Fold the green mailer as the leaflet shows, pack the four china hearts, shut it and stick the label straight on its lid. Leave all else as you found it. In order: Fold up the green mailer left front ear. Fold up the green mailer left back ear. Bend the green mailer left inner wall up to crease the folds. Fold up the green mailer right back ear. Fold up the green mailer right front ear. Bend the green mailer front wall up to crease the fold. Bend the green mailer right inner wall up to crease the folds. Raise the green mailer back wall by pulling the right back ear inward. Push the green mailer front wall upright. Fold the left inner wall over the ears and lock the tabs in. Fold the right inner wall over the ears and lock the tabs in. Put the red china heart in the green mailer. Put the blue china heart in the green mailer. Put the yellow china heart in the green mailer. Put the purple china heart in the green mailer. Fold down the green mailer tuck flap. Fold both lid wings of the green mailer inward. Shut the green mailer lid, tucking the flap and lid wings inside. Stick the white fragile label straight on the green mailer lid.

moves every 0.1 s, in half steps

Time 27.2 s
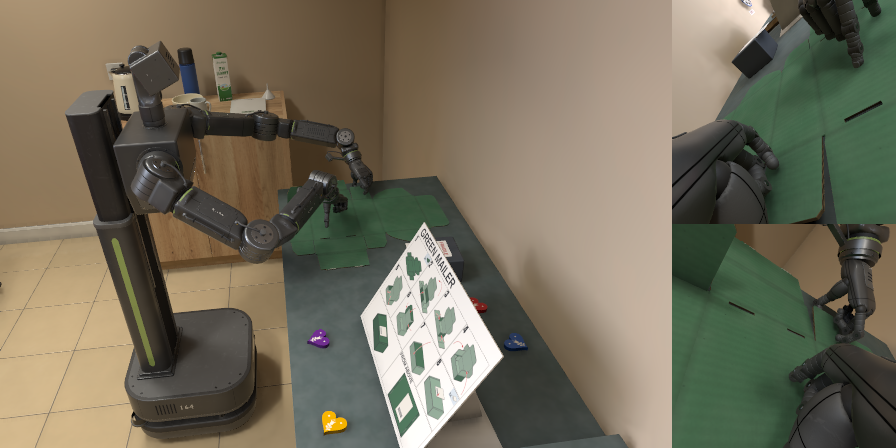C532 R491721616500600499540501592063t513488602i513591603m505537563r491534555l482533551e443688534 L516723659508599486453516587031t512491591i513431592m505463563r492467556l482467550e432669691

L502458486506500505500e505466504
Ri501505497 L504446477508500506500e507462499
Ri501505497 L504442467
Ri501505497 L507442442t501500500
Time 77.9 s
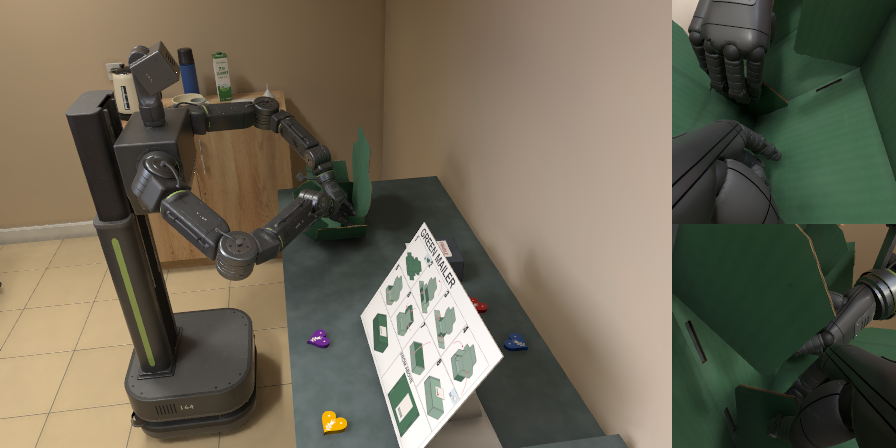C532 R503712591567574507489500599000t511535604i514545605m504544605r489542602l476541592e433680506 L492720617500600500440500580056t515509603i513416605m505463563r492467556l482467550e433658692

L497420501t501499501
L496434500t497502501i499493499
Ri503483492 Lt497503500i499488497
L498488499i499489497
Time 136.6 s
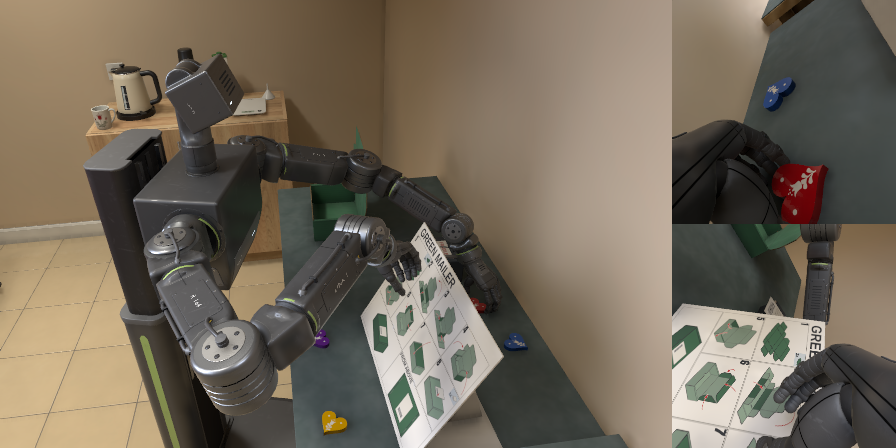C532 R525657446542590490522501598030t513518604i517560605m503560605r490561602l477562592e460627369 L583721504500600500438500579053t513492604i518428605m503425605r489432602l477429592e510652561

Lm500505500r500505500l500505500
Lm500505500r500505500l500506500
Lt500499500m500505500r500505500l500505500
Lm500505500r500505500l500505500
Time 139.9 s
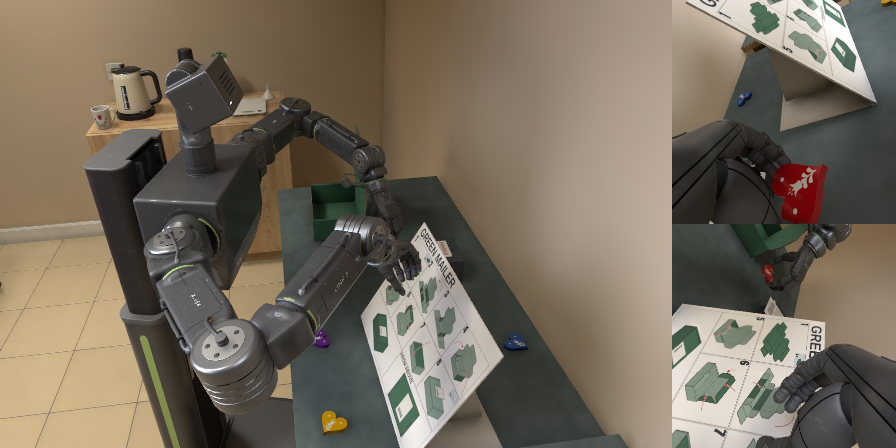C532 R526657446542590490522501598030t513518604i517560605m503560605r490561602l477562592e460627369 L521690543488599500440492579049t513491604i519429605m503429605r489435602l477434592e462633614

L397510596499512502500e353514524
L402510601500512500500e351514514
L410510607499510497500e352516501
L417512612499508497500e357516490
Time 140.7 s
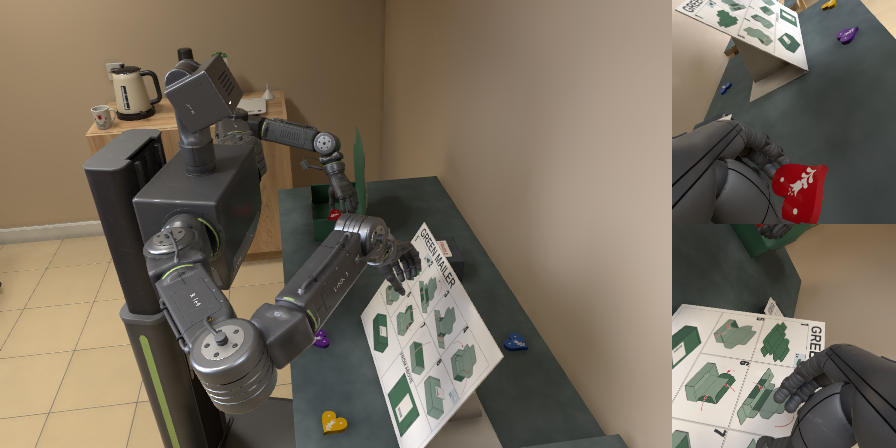C532 R525656447542590490522501598030t513518604i517560605m503560605r490561602l477562592e460626369 L494694579492600500447496585049t513491604i519429605m503429605r489435602l477434592e416638614

L462504637501496487500
L471502632501494487500
L481500597e473512488
L491500555
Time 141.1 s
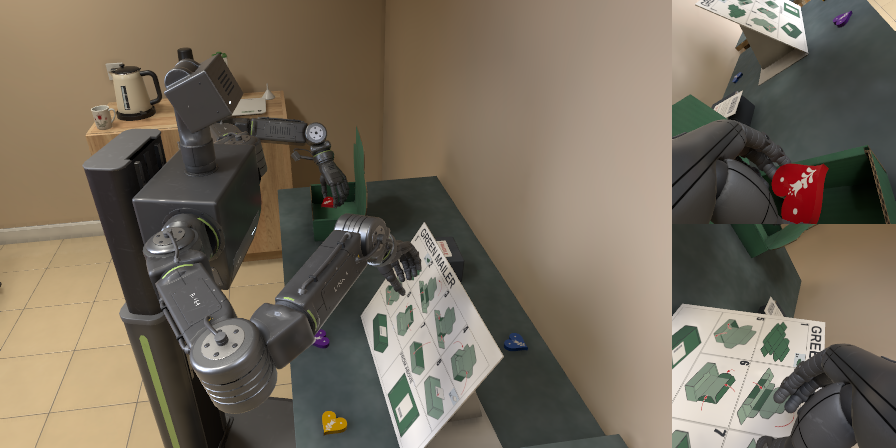C532 R526657447542590490522501598030t513518604i517560605m503560605r490561602l477562592e460627369 L490694599499600499445500583049t513491604i519429605m503429605r489435602l477434592e407640611

hold
L498498505503500499500
hold
Lt500482498i498512499m501507499
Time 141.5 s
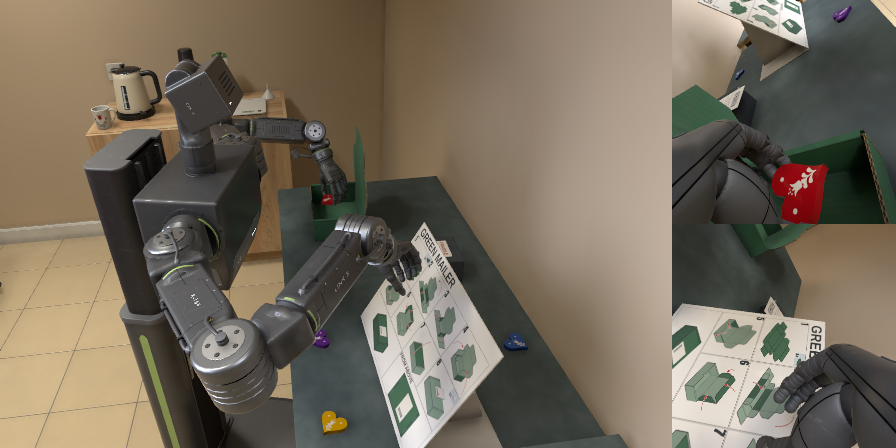C532 R526657447542590490522501598030t513518604i517560605m503560605r490561602l477562592e460627369 L489694602500600500444500583049t513490604i519429605m503429605r489435602l477434592e407641610

hold
hold
hold
L499498497
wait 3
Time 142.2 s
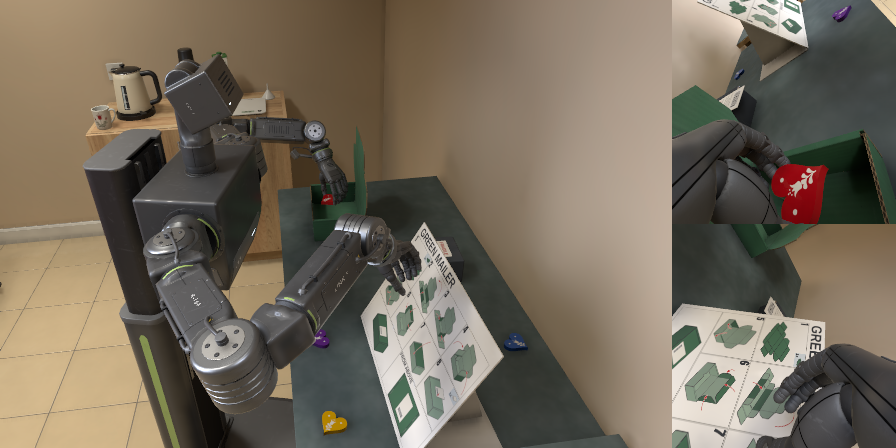C532 R526657447542590490522501598030t513518604i517560605m503560605r490561602l477562592e460627369 L490694602500600500444500583049t512491605i517429605m503430605r489435602l477434592e407641610

L498536499
L497574501
L497602501
L497604501e518526504
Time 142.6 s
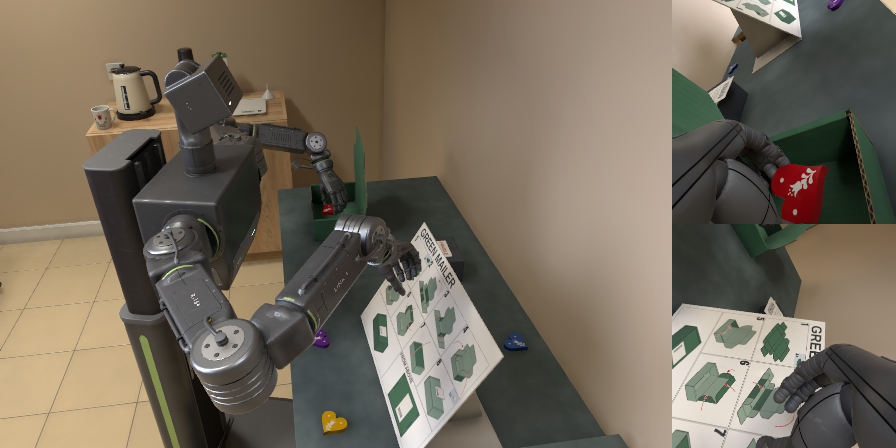C532 R526657447542590490522501598030t513518604i517560605m503560605r490561602l477562592e460627369 L490706602500600500444500583049t512491605i517429605m503430605r489435602l477434592e409642611

L496592498
L496574498
L496552498
L498532499
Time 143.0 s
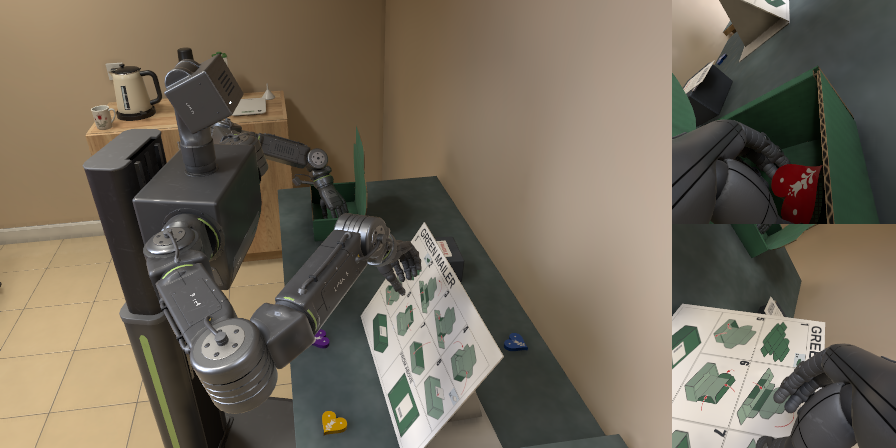C532 R526657447542590490522501598030t513518604i517560605m503560605r490561602l477562592e460627369 L489718602500600500444500583049t512491605i517429605m503430605r489435602l477434592e412646612

L498516499
hold
hold
hold
Lt501486498i499509499m501505499
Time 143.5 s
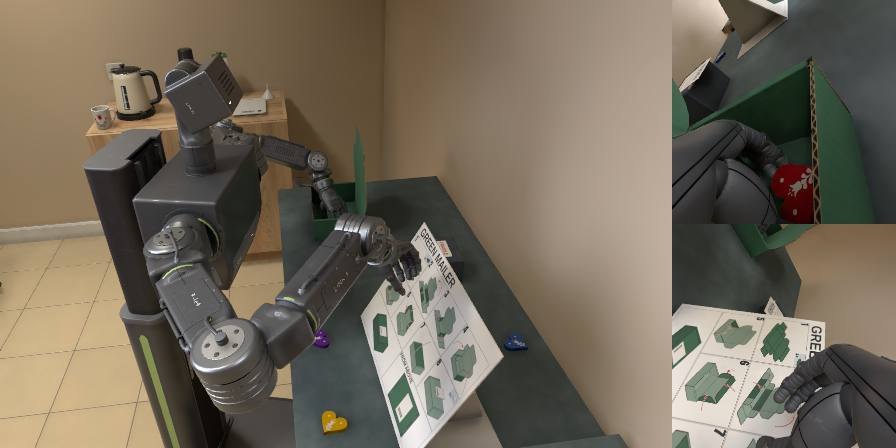C532 R526657447542590490522501598030t513518604i517560605m503560605r490561602l477562592e460627369 L489720602500600500444500583049t512491605i517429605m503430605r489435602l477434592e412646612

Lt500495500i500503500m500502500
Lt500501500i500499500m500499500r500499500l500499500
Lt500501500i500499500r500498500l500498500
Lt500501500i500498500m500498500r500497500l500497500
Lt500502500i500498500m500497500r500497500l500497500
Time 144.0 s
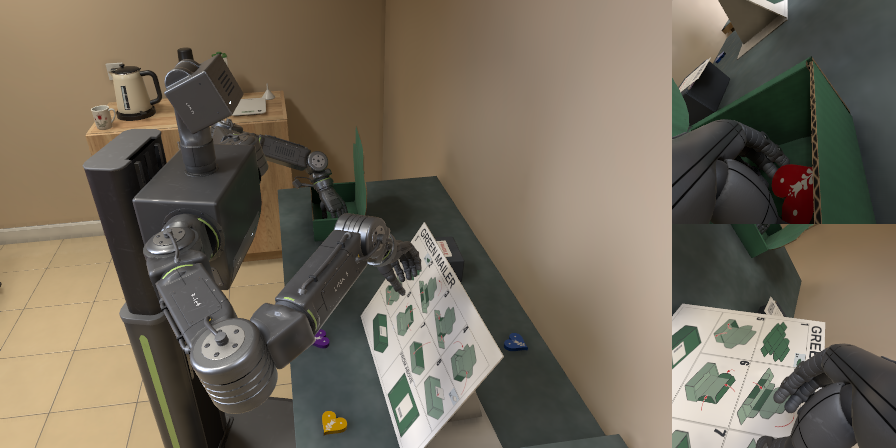C532 R526657447542590490522501598030t513518604i517560605m503560605r490561602l477562592e460627369 L489720602500600500444500583053t512493605i518427605m503428605r489434602l477432592e412646612

Lt500507500i500494500m500494500r500493500l500494500
Li500495500r500489500l500491499
Lt501504500i500498500
Ll500496499
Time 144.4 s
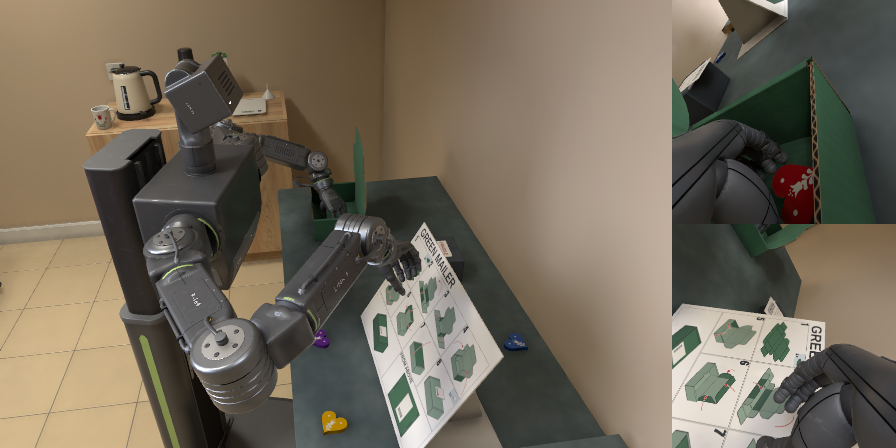C532 R526657447542590490522501598030t513518604i517560605m503560605r490561602l477562592e460627369 L489720602500600500444500583064t512499605i518421605m503423605r489425602l477423591e412646612

hold
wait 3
L498496499
L498484499
L498470499
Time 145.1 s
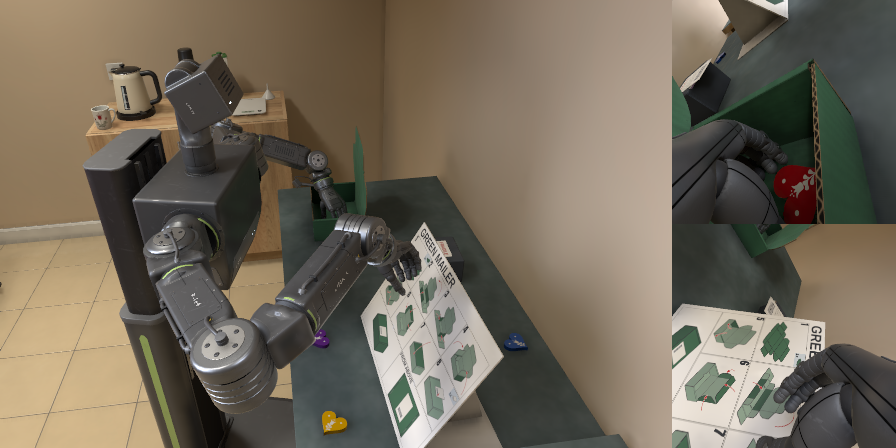C532 R526657447542590490522501598030t513518604i517560605m503560605r490561602l477562592e460627369 L489719602500600500444500583065t513499605i518422605m503422605r489422602l477421590e412646612

L498442499
L498426499
L496436498
hold
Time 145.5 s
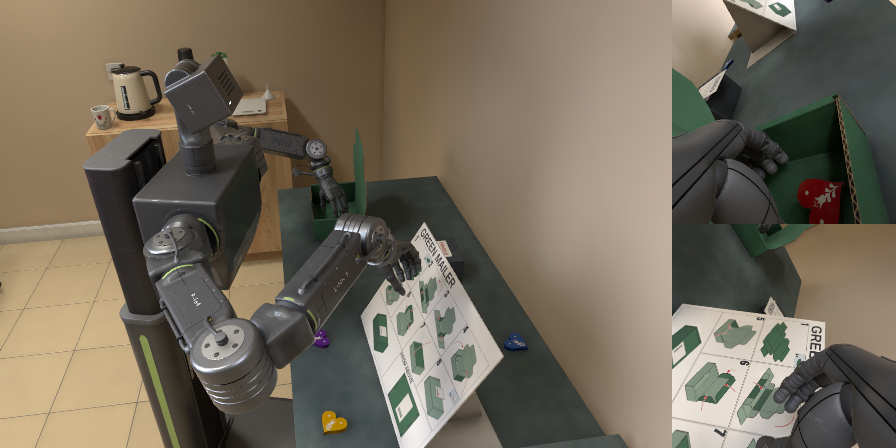C532 R525657447542590490522501598030t513518604i517560605m503560605r490561602l477562592e460627369 L489709602500600500444500583065t513499605i518422605m503422605r489422602l477421590e409643611

hold
hold
hold
L498454499
L499410497499500497500e481488494
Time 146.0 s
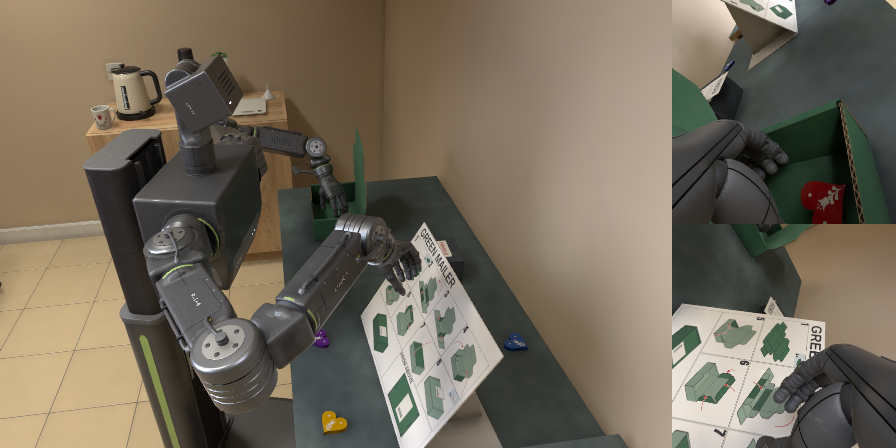C532 R526657447542590490522501598030t513518604i517560605m503560605r490561602l477562592e460627369 L489707602500600500444500583065t513499605i518422605m503422605r489422602l477421590e409642611

L498374484500498491500e465486486
L496366470498498484500e460482482
L494364455499498478500e451472478
L494364451499498473500
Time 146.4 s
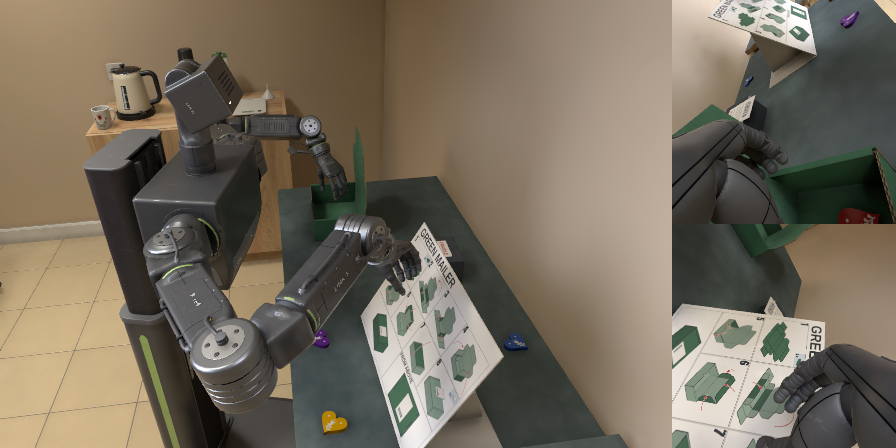C532 R526656447542590490522501598030t513518604i517560605m503560605r490561602l477562592e460626369 L489686599507600500444504582065t513499605i518422605m503422605r489422602l477421590e403639608

L492366446500500471500
L491366443498502471500
L486368443496502470500
L483368446492502468500
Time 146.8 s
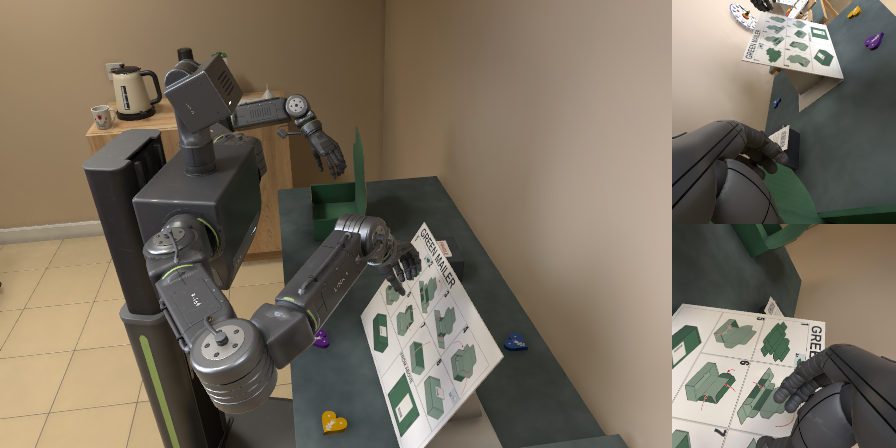C532 R526657447542590490522501598030t513518604i517560605m503560605r490561602l477562592e460627369 L489664590523597500445513583065t513499605i518422605m503422605r489422602l477421590e396638605

L480366452491502465500
L481372460489502466500
L484408473491502476500
L491448485493502486500
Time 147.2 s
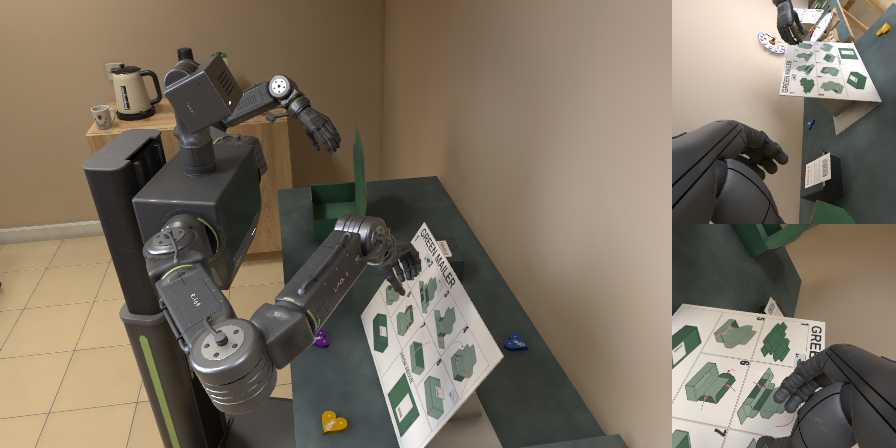C532 R525657446542590490522501598030t513518604i517560605m503560605r490561602l477562592e460627369 L486644583540592495449526582065t513499605i518422605m503422605r489422602l477421590e393641602

L496482494
hold
L498498499
hold
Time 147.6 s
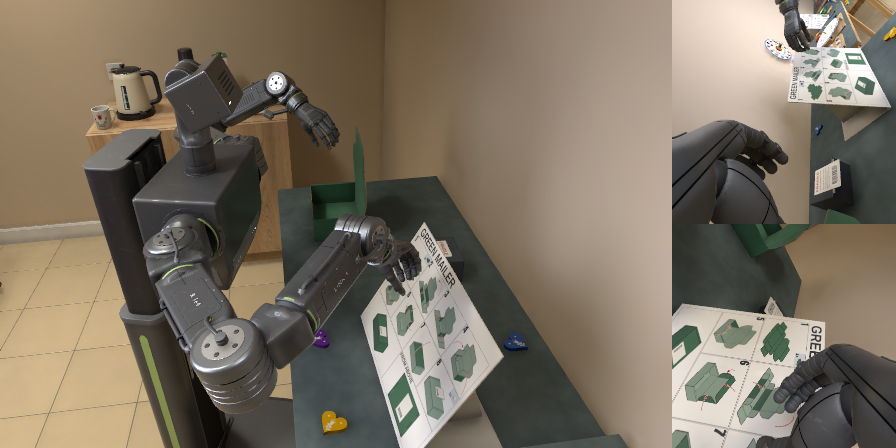C532 R526657447542590490522501598030t513518604i517560605m503560605r490561602l477562592e460627369 L486641582542591494450529582065t513499605i518422605m503422605r489422602l477421590e393641602

B500500497
B499501490
B498502478
B497504466
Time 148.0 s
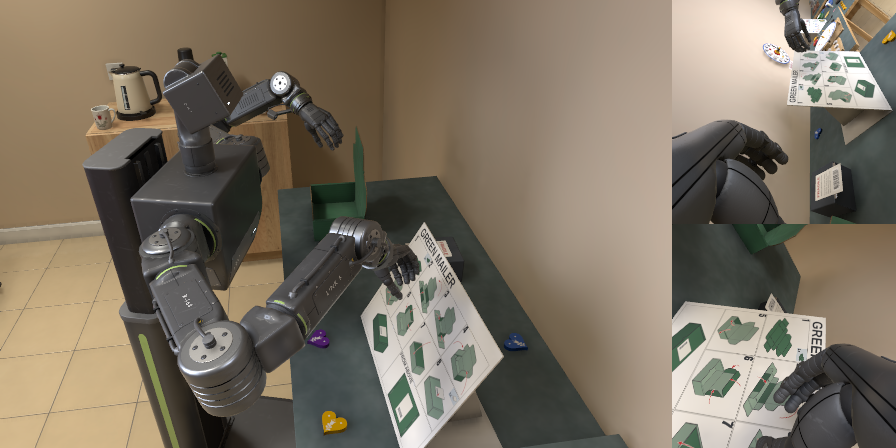C532 R523657443542590488526501597030t513518604i517560605m503560605r490561602l477562592e457627368 L490641580542591492454529584065t513499605i518422605m503422605r489422602l477421590e396641603

B497505454
B496506444
B496507436
B495508429
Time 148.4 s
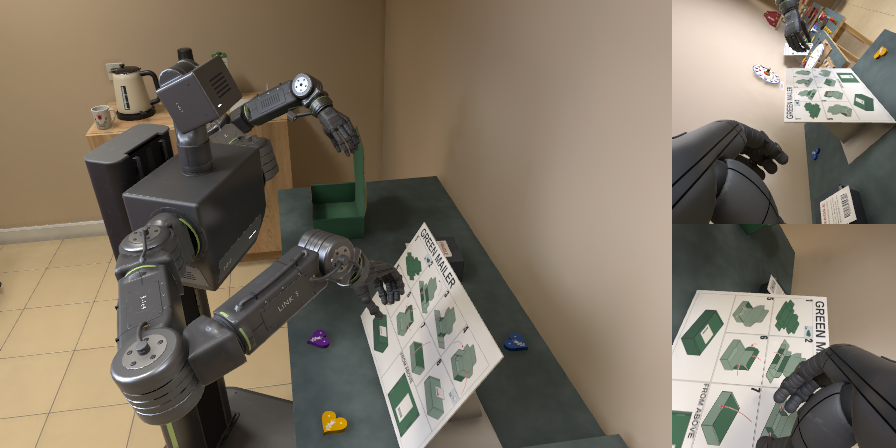C532 R513657428539590482541501591030t513518604i517560605m503560605r490561602l477562592e437627366 L502641569540591485468529590065t513499605i518422605m503422605r489422602l477421590e412641607

B495508423
B494508419
B494509417
B494509417
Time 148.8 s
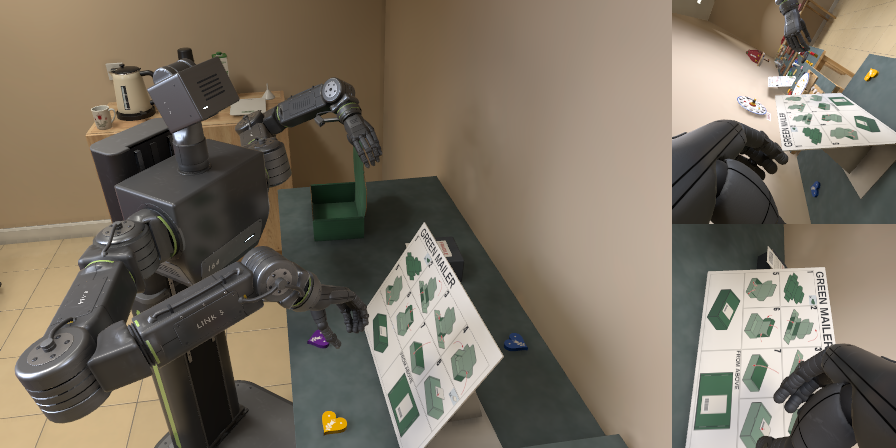C532 R494657411534590473561501579030t513518604i517560605m503560605r490561602l477562592e406627368 L516641551535591477490529595065t513499605i518422605m503422605r489422602l477421590e437641608

B494509419
B495508423
B495508428
B496507435
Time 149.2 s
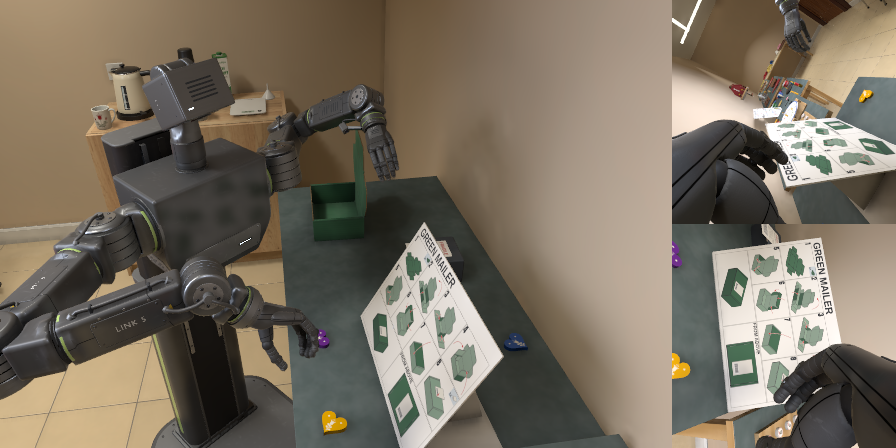C532 R473657400528590466577501564030t513518604i517560605m503560605r490561602l477562592e378627376 L525641531529591470510529595065t513499605i518422605m503422605r489422602l477421590e460641604

B496506444
B497504454
B497503465
B498502477
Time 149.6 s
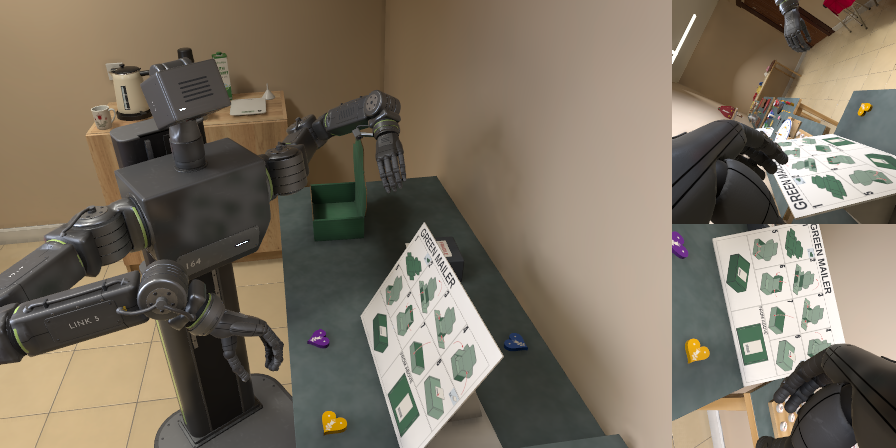C532 R460657395523590463584501554030t513518604i517560605m503560605r490561602l477562592e361627385 L528641519525591466522529593065t513499605i518422605m503422605r489422602l477421590e474641599

B499501489
hold
hold
L532504477504492511500
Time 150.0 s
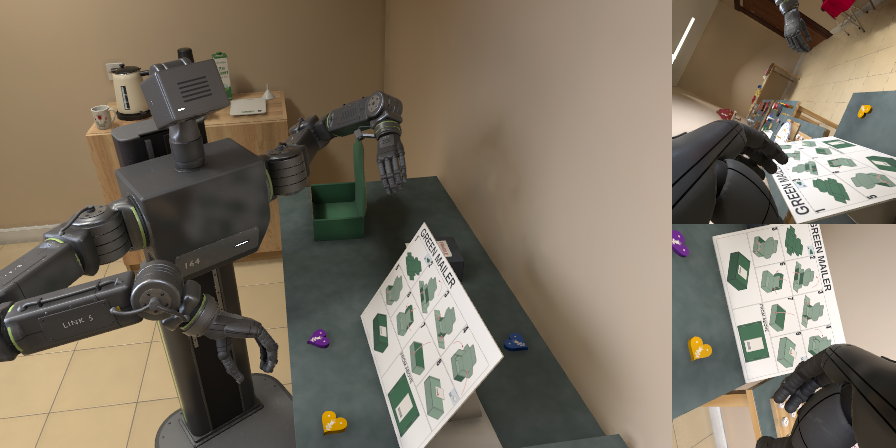C532 R459657394523590463584501554030t513518604i517560605m503560605r490561602l477562592e359627386 L528641518525591466523529593065t513499605i518422605m503422605r489422602l477421590e476641598

L567510453508484521500
L598522434510478526500
L607532428508476526500
L605542427506478520500
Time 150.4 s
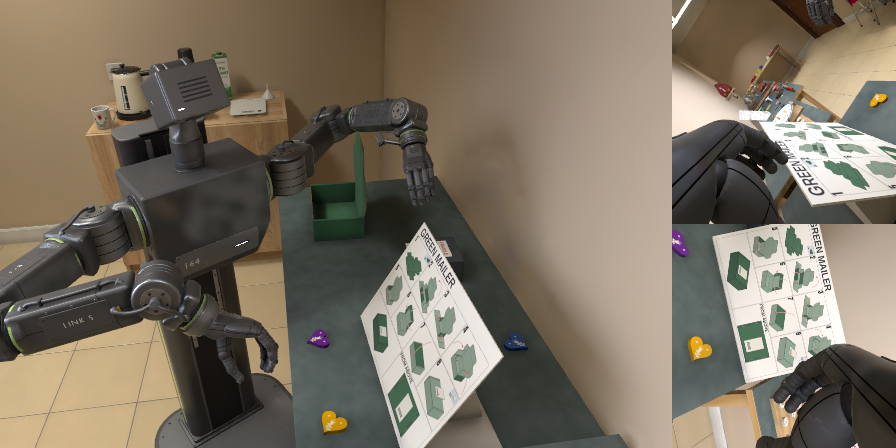C532 R460657394523590463584501554030t513518604i517560605m503560605r490561602l477562592e359627386 L543645508515595473508526596065t513499605i518422605m503422605r489422602l477421590e491633595

L601548432505478518500
L596556434503480512500
L594562437502482510500
L592570438503484508500
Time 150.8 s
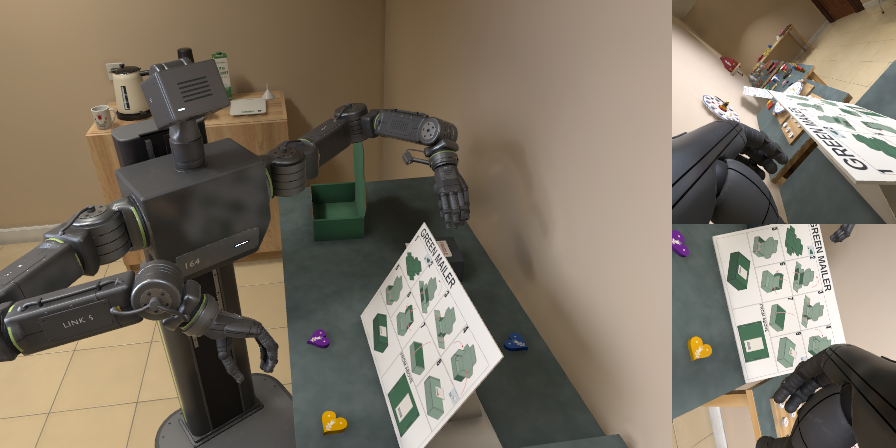C532 R459657395523590463584501554030t513518604i517560605m503560605r490561602l477562592e359627386 L559654497509597476496524597065t513499605i518422605m503422605r489422602l477421590e507629587

L589576439504486506500
L585582442505488504500
L582586445505490502500
L578590448505494502500
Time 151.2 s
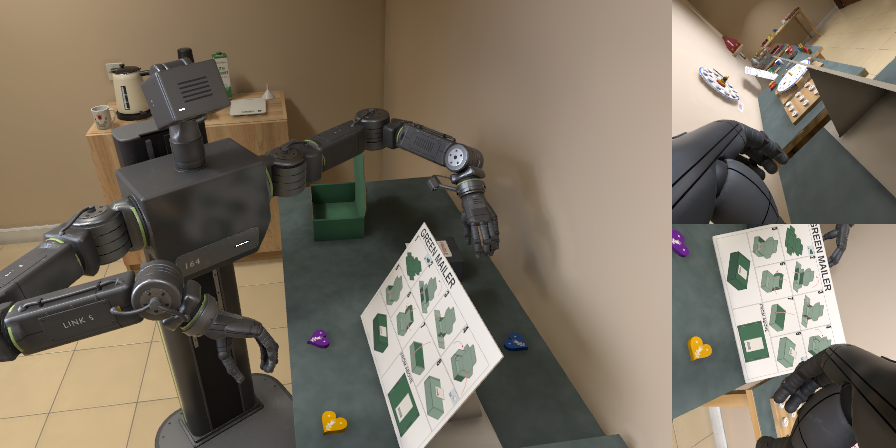C532 R459657394523590463584501554030t513518604i517560605m503560605r490561602l477562592e358626386 L573668488507598479489521597065t513499605i518422605m503422605r489422602l477421590e519629577

L576592449508496501500
L573596450510500502500
L571598451514502502500
L569602450516504503500
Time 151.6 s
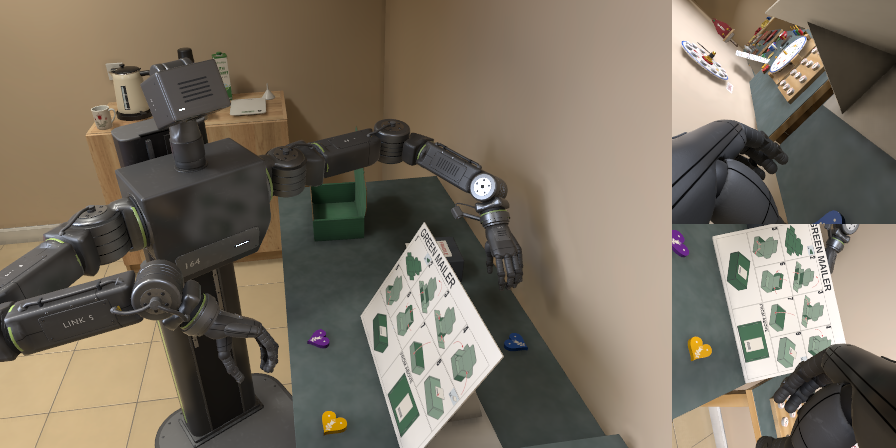C532 R459657395523590463584501554030t513518604i517560605m503560605r490561602l477562592e358626386 L585684480504599485489515598065t513499605i518422605m503422605r489422602l477421590e530633563

L568604452520506505500
L565604453522508505500
L559600456524510504500
L541572468
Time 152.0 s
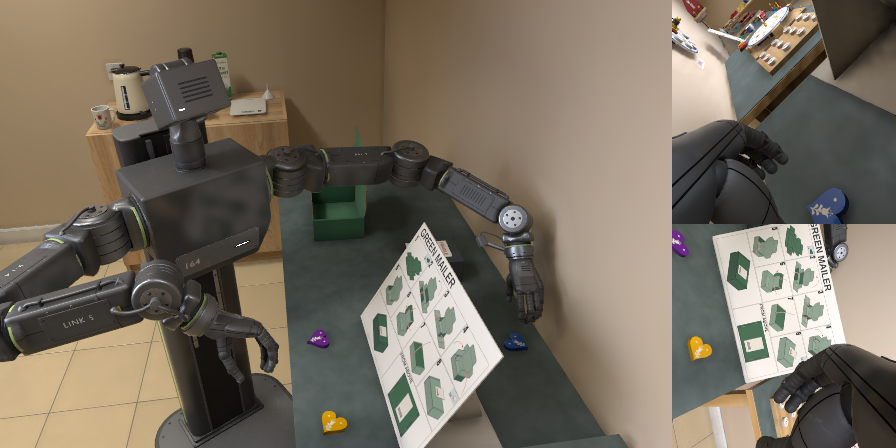C532 R460657394523590463584501554030t513518604i517560605m503560605r490561602l477562592e358626386 L596701473500600497493503600065t513499605i518422605m503422605r489422602l477421590e539640543

L521540483511504500500
hold
hold
hold
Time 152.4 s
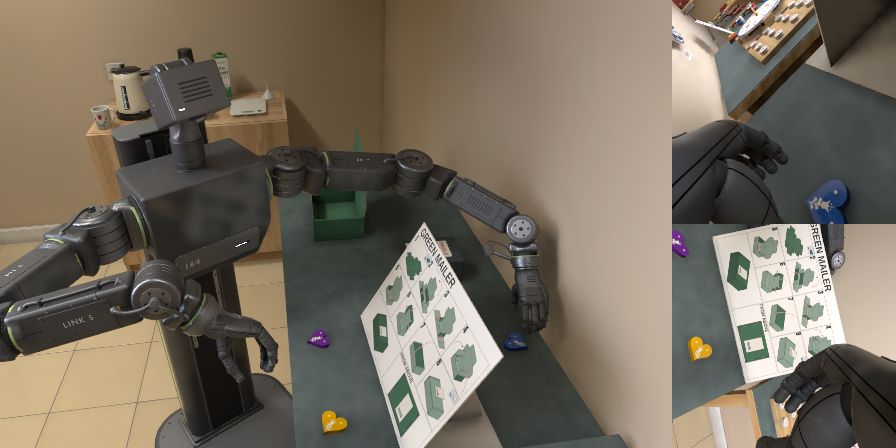C532 R459656395523590463584501554030t513518604i517560605m503560605r490561602l477562592e358626386 L597704471500600500495500600065t513499605i518422605m503422605r489422602l477421590e540642536

hold
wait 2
L496496498
hold
hold
